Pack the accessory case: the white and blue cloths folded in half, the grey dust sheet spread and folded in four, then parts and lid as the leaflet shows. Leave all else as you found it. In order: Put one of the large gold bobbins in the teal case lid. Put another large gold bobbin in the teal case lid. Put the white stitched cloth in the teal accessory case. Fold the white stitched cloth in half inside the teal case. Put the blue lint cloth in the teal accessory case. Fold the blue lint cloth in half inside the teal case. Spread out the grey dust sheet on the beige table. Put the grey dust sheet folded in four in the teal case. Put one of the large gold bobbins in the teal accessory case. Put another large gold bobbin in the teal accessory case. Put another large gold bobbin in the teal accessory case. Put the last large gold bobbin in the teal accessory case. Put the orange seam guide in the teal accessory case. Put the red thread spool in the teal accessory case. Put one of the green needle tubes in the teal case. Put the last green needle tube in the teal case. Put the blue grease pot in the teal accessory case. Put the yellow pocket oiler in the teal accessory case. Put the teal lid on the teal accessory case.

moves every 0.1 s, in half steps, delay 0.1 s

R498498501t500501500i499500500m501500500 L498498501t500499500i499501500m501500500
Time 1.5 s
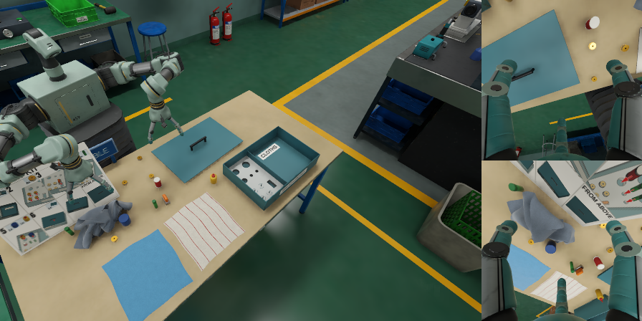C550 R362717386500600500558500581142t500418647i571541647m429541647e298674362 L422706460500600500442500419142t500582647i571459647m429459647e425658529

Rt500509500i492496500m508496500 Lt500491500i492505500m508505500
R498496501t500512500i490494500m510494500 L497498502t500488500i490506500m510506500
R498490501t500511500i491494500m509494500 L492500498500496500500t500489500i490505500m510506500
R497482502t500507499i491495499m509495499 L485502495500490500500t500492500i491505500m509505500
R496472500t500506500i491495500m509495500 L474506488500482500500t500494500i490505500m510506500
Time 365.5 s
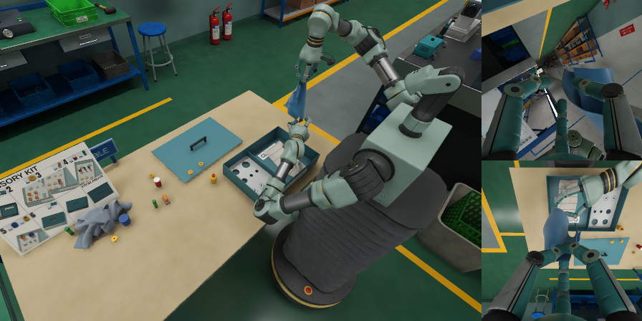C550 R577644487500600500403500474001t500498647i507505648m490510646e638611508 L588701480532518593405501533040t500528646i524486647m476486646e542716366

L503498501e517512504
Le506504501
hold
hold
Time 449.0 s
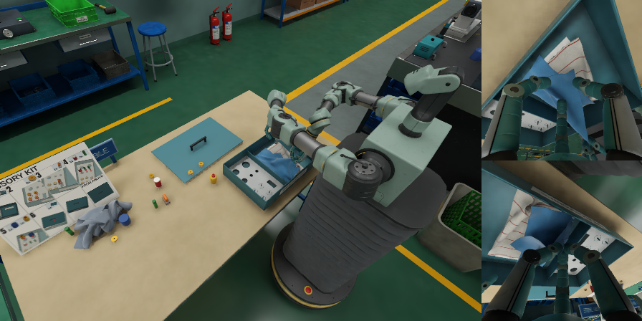C550 R581731447476596488430474433000t500492649i507506649m496504646e636674510 L561740491511598483584499554042t500529647i525485646m475485646e553665432

R498486501 L485482488500488500500
R497480502501496497500 L478474483502480499500
R495474503500494496500 L471468481502474499500
R494470506500494493500 L467462478502470499500
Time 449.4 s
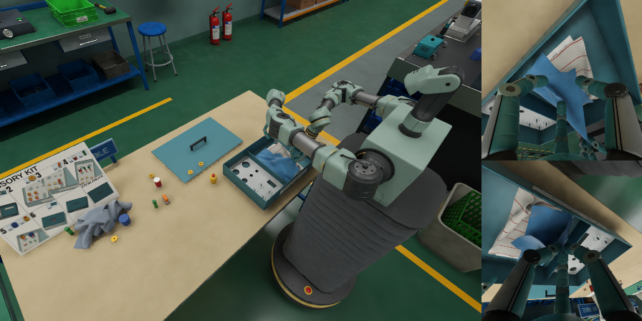C550 R581730448476596488431474433000t500492649i507506649m496504646e636673511 L559738490512598484581499558050t500533647i529483646m472483646e550664430

R493468507500494493500 L463458479500470500500
R494468509500494493500 L463458479500468500500
R494468506500492496500 L463458479501468497500
R494466509500492496500 L464460478501468497500
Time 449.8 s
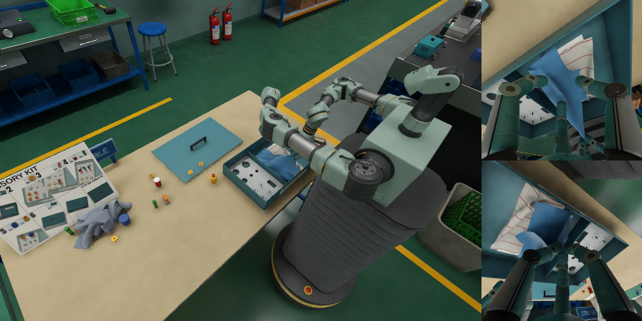C550 R580725449480597487432477430000t500492649i507506649m496504646e635669511 L553732487515598487570499572050t500533647i529483646m472483646e543660425

R494466509501492494500 L464458478502468499500
R492462510501492494500 L467460474503468498500
R492456510502492496500 L466460469505466497500
R490450514504492495500 L469460466507466493500
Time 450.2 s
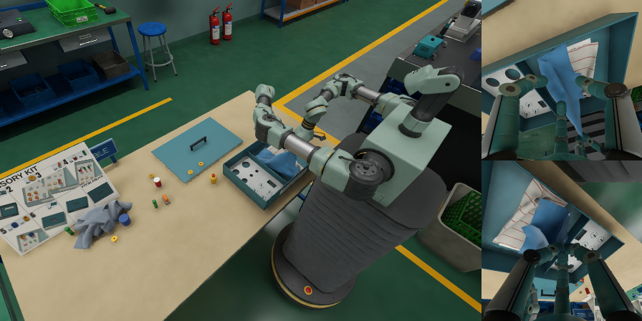C550 R579720451484598486435479427000t500492649i507506649m496504646e634664512 L547726485518598491555498583050t500533647i529483646m472483646e535657419

R489444516505490497500 L469460463511464491500
R490440518505490497500 L472462461512464490500
R489438519505488497500e496438505 L472464461512464490500
R489438519505490497500e493442500 L474464460512464490500
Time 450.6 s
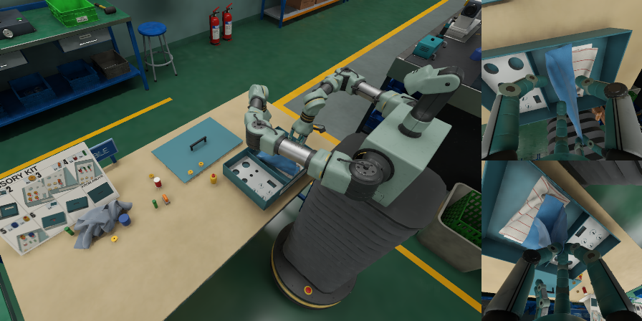C550 R577711454487598487438482423000t500492649i507506649m496505646e633656512 L541719479523597501537491593050t500533647i529483646m472483646e526657408

R490438521507488496500e494440499 L474464460514464489500e462518425
R490438521505490497500 L474464460514464489500e466522424
R490438521506488498500 L474464460514464489500
R490438521505490497500 L474464460511464488500
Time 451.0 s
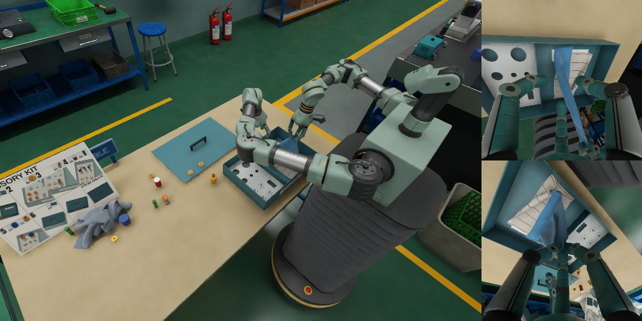C550 R575701458490599490443486419000t500492649i507506649m496505646e632646513 L537714474528595514516481597050t500533647i529483646m472483646e518659395

R490438521505490497500 L476464463511466488500
R492438521505490497500 L482468464510468486500
R496438524506488498500 L488472467508470483500
R502438525506488498500 L496478472507472477500
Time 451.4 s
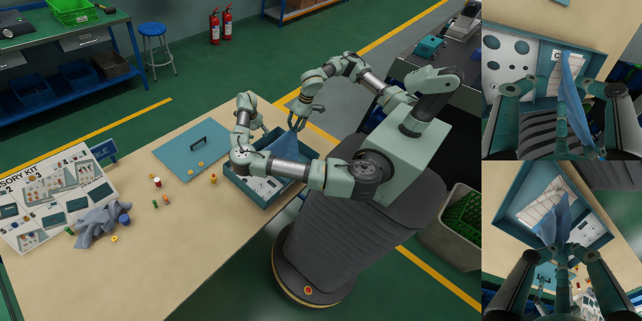C550 R573691462492599492448489415000t500492649i507506649m496505646e631637512 L532708468531592526494475597050t500533647i529483646m472483646e514661382

R506438527505488497500 L503482475504474473500
R507438529505490497500 L508486479503476472500
R509438530503490498500 L509488477502476473500
R509438530503490498500 L510488479501476471500
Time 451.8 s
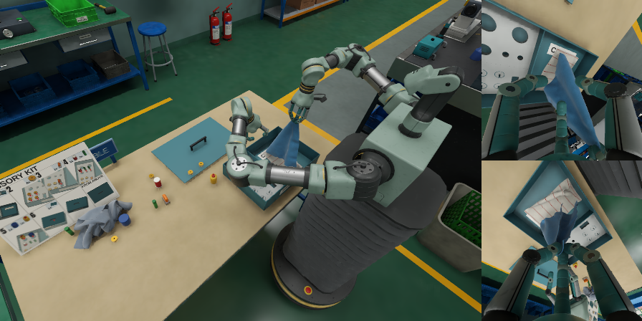C550 R574681466494600494454492412000t500492649i507506649m497505646e633629511 L532705463538586534476474593050t500533647i529483646m472483646e512665374

R509438530503488498500 L512488478501476471500
R508438528503488498500 L512488478502478470500
R508438528505488497500 L510488479503478472500
R509438530505490497500 L510488479502478470500
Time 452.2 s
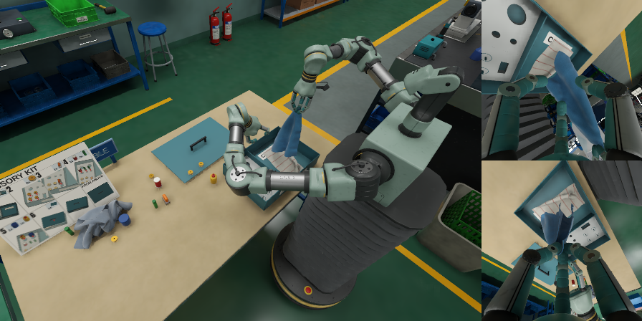C550 R575671471496600496459495409000t500492649i507506649m497505646e636621511 L533703460547579540459479589050t500533647i529483646m472483646e512670367

R509438530505490497500 L512488478502478470500
R509438530503490498500 L511488476502478470500
R509438530503488498500 L512488478502478473500
R510440527503488498500 L510488479502478473500
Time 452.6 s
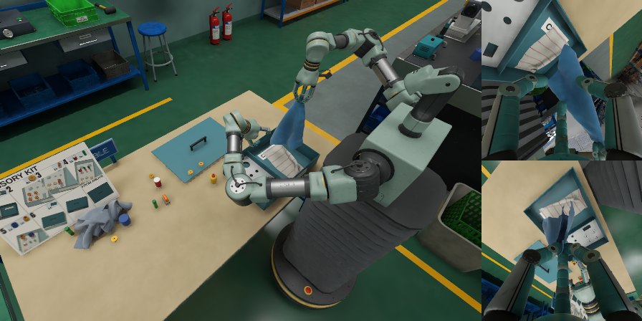C550 R576661476498600498465497406000t500492649i507506649m497505646e639612509 L535701457554570547445487582050t500533647i529483646m472483646e513675360

R510442527503488498500 L511488481502478473500
R508450523503492498500 L510490482501480476500
R506460517503494498500 L509492485502484480500
R505474511
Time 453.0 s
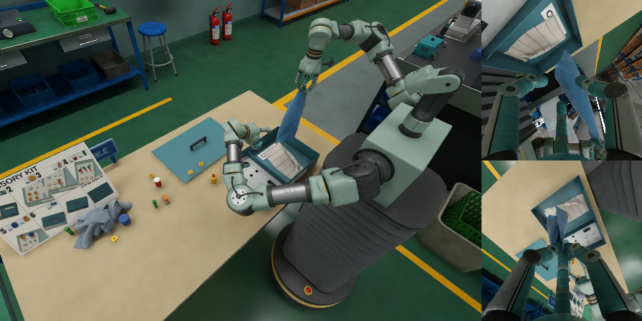C550 R577652481499600500471499404000t500492649i507506649m497505646e642605507 L536700454558561555433496574050t500533647i529483646m472483646e515679354

hold
R504494502500498500500 L504496500501498497500
hold
hold
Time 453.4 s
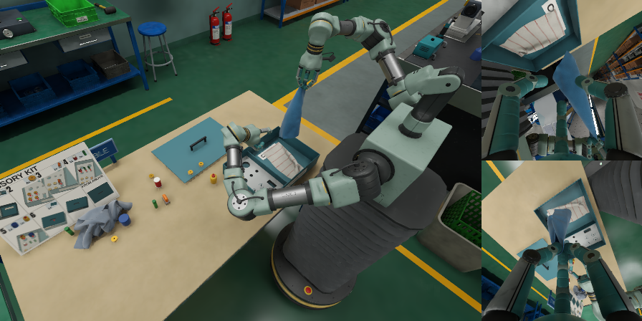C550 R577649482500600501473501404000t500492649i507506649m497505646e643603506 L537699453558557557430499572050t500533647i529483646m472483646e515681351

hold
R504496500
hold
hold
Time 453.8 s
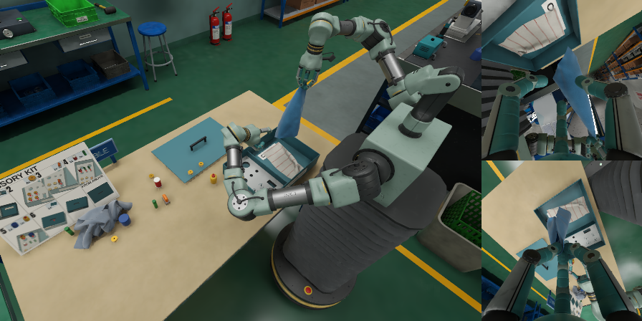C550 R577649483500600500473500404000t500492649i507506649m497505646e643603506 L537699453558557558430500571050t500533647i529483646m472483646e515681351

hold
R506498501 L505498504
R507498503
hold
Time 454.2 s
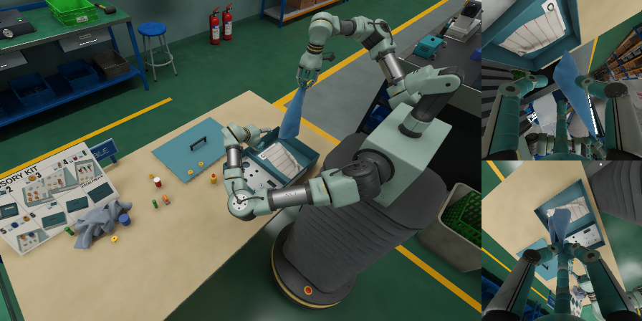C550 R577649483500600500473500404000t500492649i507506649m497505646e643603506 L537699453559557558430500571050t500533647i529483646m472483646e515681351

hold
hold
hold
hold
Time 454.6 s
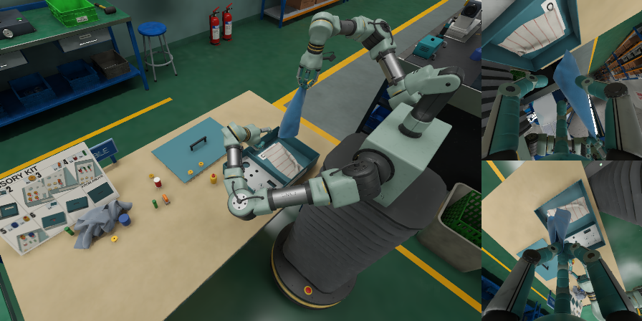C550 R578649483500600500473500404000t500492649i507506649m497505646e643603506 L537699453558557558430500571050t500533647i529483646m472483646e515681351

hold
hold
hold
hold
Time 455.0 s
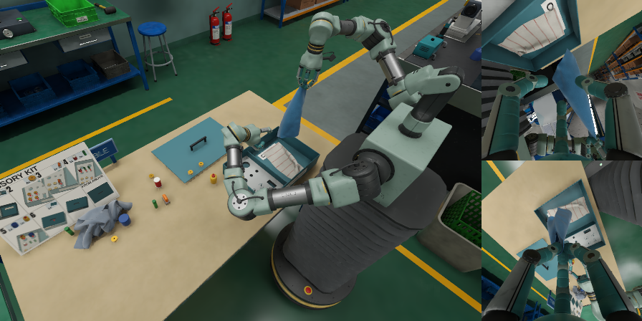C550 R578649483500600500473500404000t500492649i507506649m497505646e643603506 L537699453559557558430500571050t500533647i529483646m472483646e515681351

hold
hold
hold
hold
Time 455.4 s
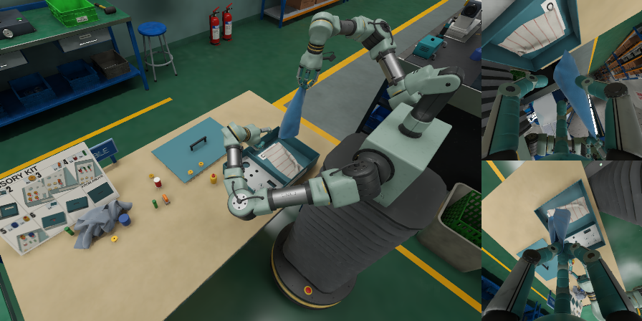C550 R578649483500600500473500404000t500492649i507506649m497505646e643603506 L537699453559557558430500571050t500533647i529483646m472483646e515681351

hold
hold
hold
hold
